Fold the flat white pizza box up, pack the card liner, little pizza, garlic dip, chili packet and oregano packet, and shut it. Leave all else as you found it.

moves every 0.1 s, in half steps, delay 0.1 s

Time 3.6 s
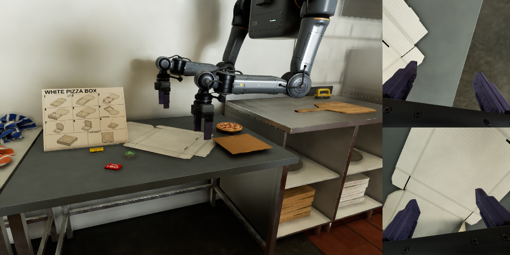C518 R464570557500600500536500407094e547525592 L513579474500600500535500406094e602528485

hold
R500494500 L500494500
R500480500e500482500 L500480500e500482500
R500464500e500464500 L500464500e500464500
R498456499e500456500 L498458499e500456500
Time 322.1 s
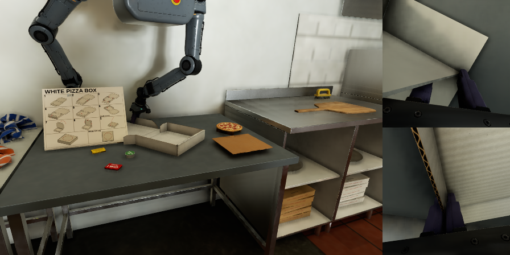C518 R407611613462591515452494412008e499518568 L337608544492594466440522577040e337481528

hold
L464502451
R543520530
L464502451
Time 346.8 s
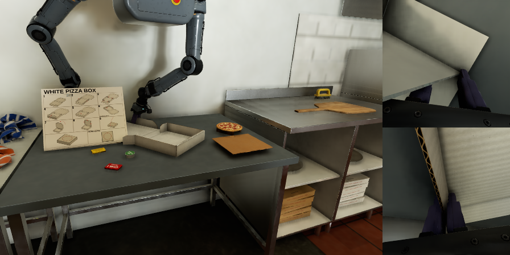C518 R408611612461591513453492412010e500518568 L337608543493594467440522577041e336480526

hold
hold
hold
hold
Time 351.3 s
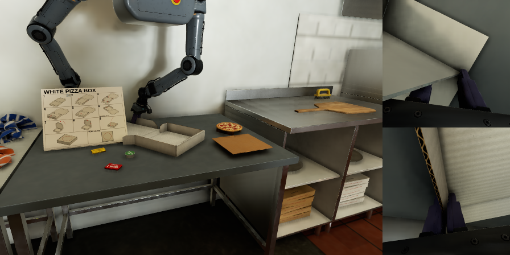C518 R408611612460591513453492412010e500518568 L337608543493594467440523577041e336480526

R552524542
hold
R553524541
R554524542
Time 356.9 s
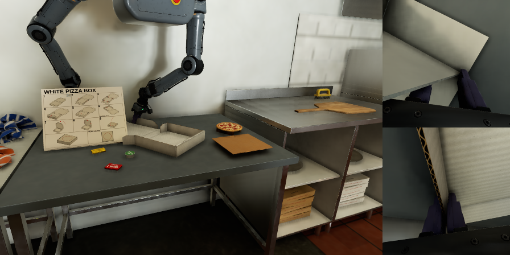C518 R409611612460591513453492412010e501518568 L337608543493594467440522577041e336480526

hold
hold
hold
hold
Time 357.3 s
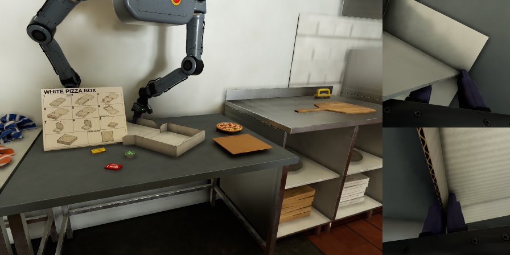C518 R409611612460591513453492412010e501518568 L337608543493594467440522577041e336480526

hold
hold
hold
hold
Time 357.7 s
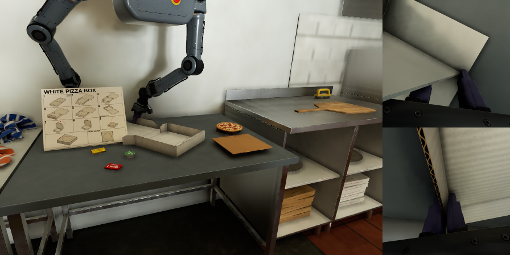C518 R409611612460591513453492412010e501518568 L337608543493594467440522577041e336480526

hold
hold
hold
hold
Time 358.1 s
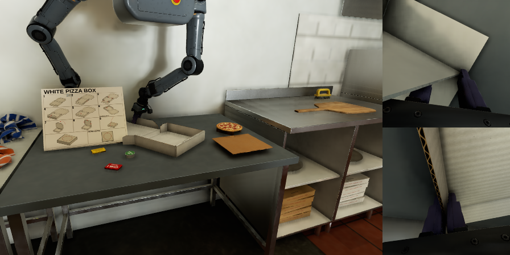C518 R409611612460591513453492412010e501518568 L337608543493594467440522577041e336480526

hold
hold
hold
hold
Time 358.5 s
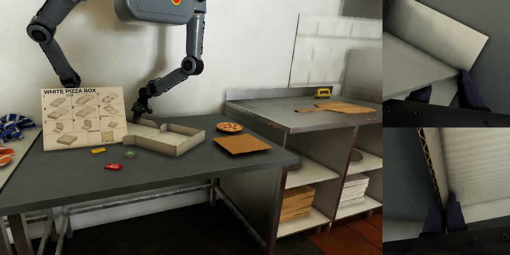C518 R409611612460591513453492412010e501518568 L337608543493594467440522577041e336480526

R552524542
L459502448
hold
hold
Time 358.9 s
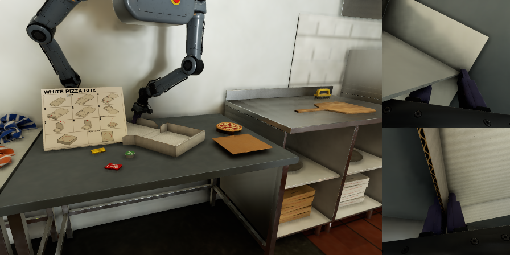C518 R409611612460591513453492412010e501518568 L337608543493594467440522577041e336480526

hold
hold
hold
hold
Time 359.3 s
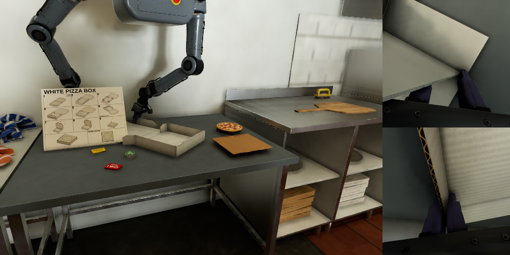C518 R409611612460591513453492412010e501518567 L337608543493594467440522577041e336480526

hold
hold
hold
hold
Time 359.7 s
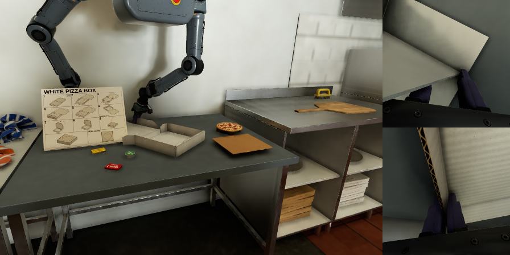C518 R409611612460591513453492412010e501518568 L337608543493594467440522577041e336480526

hold
hold
R551524544
hold
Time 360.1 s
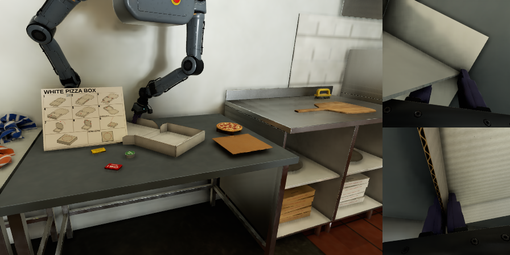C518 R409611612460591513453492412010e501518567 L337608543493594467440522577041e336480526

hold
hold
hold
hold
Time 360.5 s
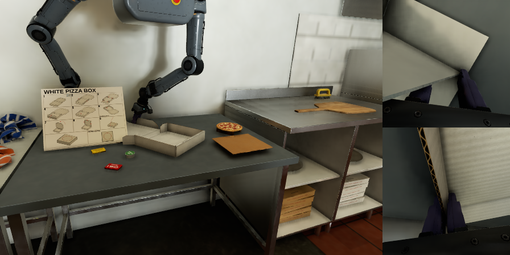C518 R409611612460591513453492412010e501518567 L337608543493594467440522577041e336480526

hold
hold
hold
hold
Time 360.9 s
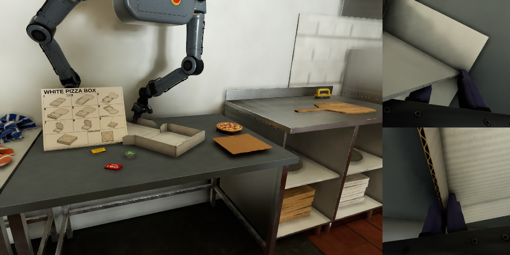C518 R409611612460591513453492412010e501518568 L337608543493594467440522577041e336480526

hold
hold
hold
hold
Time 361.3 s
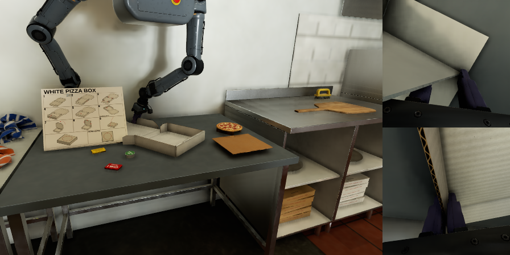C518 R409611612460591513453492412010e501518568 L337608543493594467440522577041e336480526

hold
hold
hold
hold
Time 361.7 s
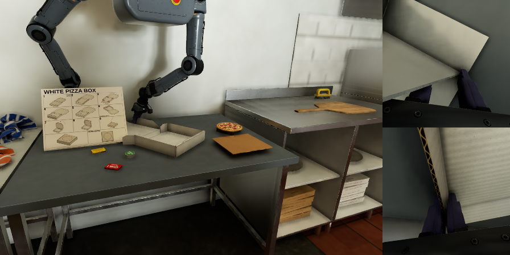C518 R409611612460591513453492412010e501518568 L337608543493594467440522577041e336480526

hold
hold
hold
hold
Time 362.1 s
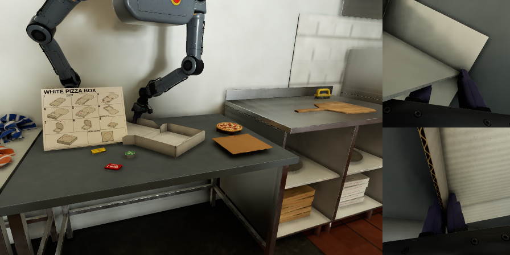C518 R409611612460591513453492412010e501518568 L337608543493594467440522577041e336480526

hold
hold
hold
hold
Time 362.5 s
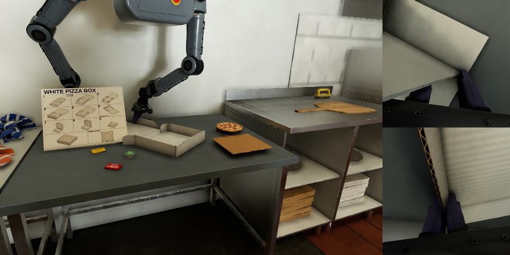C518 R410611612460591513453492412010e501518568 L337608543493594467440522577041e336480526

hold
hold
hold
hold
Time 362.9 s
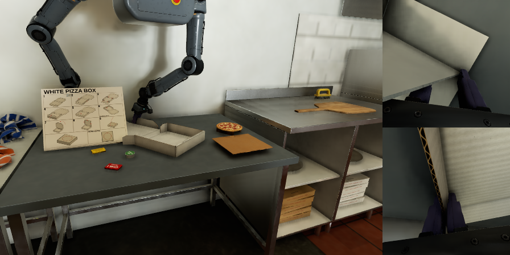C518 R410611612460591513453492412010e501518568 L337608543493594467440522577041e336480526

hold
hold
hold
hold
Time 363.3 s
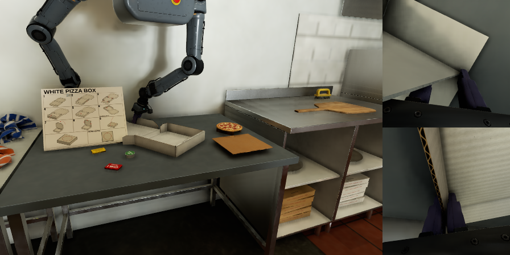C518 R410611612460591513453492412010e501518568 L337608543493594467440522577041e336480526

hold
hold
hold
hold
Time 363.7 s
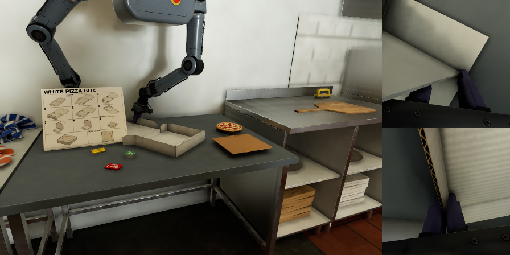C518 R410611612460591513453492412010e501518568 L337608543493594467440522577041e336480526

hold
hold
hold
hold
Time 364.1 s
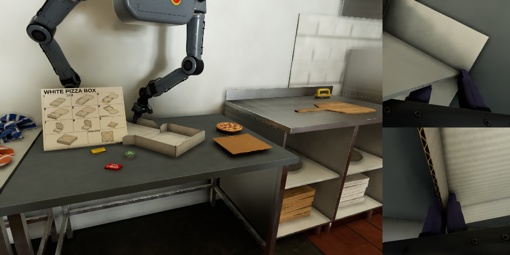C518 R410611612460591513453492412010e501518567 L337608543493594467440523577041e336480526

hold
hold
hold
hold
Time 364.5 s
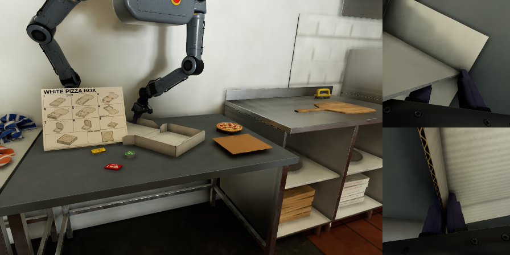C518 R410611612460591513453492412010e501518568 L337608543493594467440523577041e336480526

hold
hold
hold
hold
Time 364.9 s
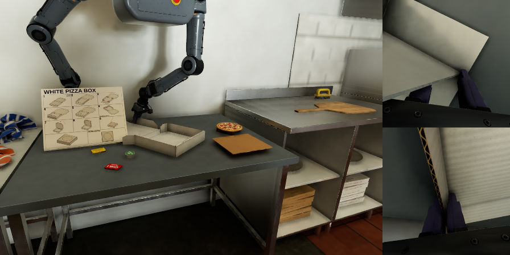C518 R410611612460591513453492412010e501518568 L337608543493594467440522577041e336480526

hold
hold
hold
hold
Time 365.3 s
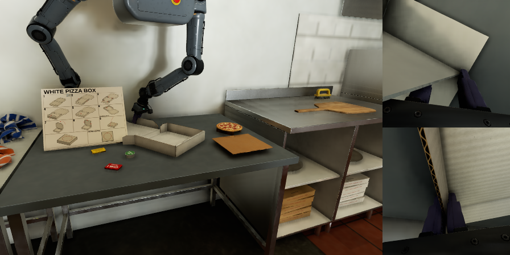C518 R410611612460591513453492412010e501518567 L337608543493594467440523577041e336480526

hold
hold
hold
hold
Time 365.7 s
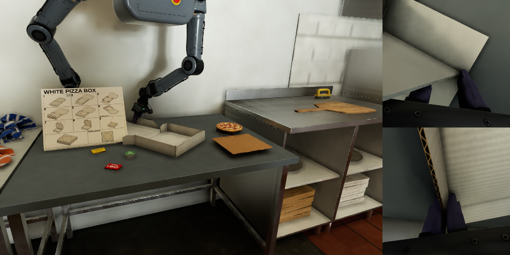C518 R410611612460591513453492412010e501518567 L337608543493594467440523577041e336480526

hold
hold
R549524543512508484500 L460502450
R551524544512510484500
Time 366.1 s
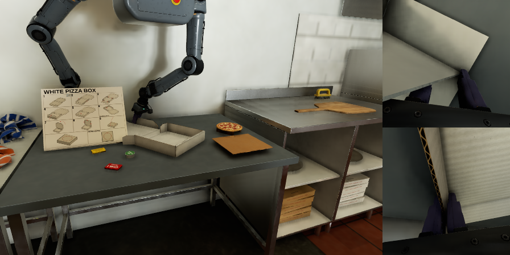C518 R410611612460591513453492412010e501518568 L337608543493594467440523577041e336480526

R552524542 L461502451
R553524543512506484500
hold
hold
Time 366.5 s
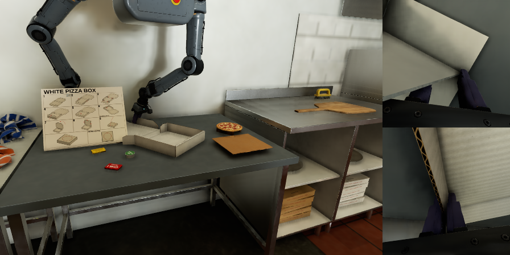C518 R410611612461591514451492413010e501517567 L337608543493594467440522577041e336480526

R554524542
R556524543
hold
hold
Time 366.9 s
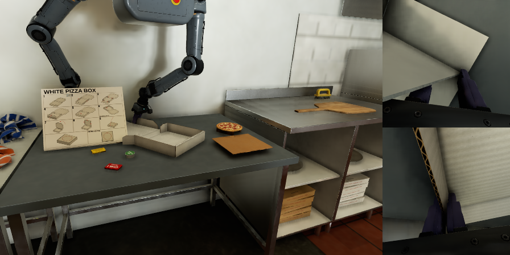C518 R410611612461591514450492413010e501517567 L337608543493594467440522577041e336480526

R556524543
hold
hold
R556524543
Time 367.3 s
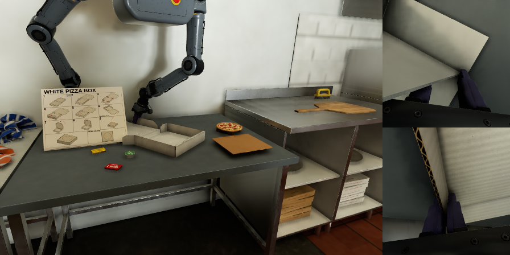C518 R410611612460591514450492414010e502517567 L337608543493594467440522577041e336480526

L462502450
hold
hold
hold
